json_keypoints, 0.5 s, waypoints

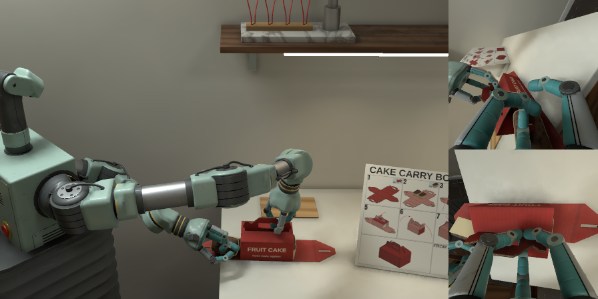R 595 -385 87, -4 18 -98, 20 -96 -19, 5, tips 0 -10 145, 9 4 145, -10 5 145. L 439 -358 76, 50 -81 -31, -82 -32 -47, 24, tips 0 18 137, -17 9 108, -20 -11 147. Base. Camera -477 -1259 1102, 61 63 -48, 71 -70 0
{"right": {"points": [600.7, -407.5, 204.5, 592.9, -373.4, 89.0, 597.9, -397.4, 84.3], "thumb": [0.0, -10.3, 145.4], "index": [8.7, 4.1, 145.1], "middle": [-10.2, 5.4, 145.4]}, "left": {"points": [379.6, -260.9, 113.1, 421.6, -365.1, 65.4, 457.3, -351.0, 86.1], "thumb": [0.0, 17.7, 136.5], "index": [-16.9, 9.2, 108.5], "middle": [-19.6, -11.0, 146.7]}, "base": [0.0, 0.0, 0.000]}

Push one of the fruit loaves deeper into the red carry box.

{"right": {"points": [600.5, -408.0, 202.5, 592.8, -374.8, 86.9, 597.4, -397.2, 82.5], "thumb": [0.0, -10.3, 145.0], "index": [7.5, 5.8, 145.0], "middle": [-8.2, 3.5, 144.3]}, "left": {"points": [403.8, -243.4, 123.2, 439.1, -349.9, 75.2, 476.1, -337.9, 96.2], "thumb": [0.0, 17.4, 136.3], "index": [-16.3, 9.3, 108.4], "middle": [-20.0, -11.2, 146.8]}, "base": [0.1, -0.1, 0.000]}
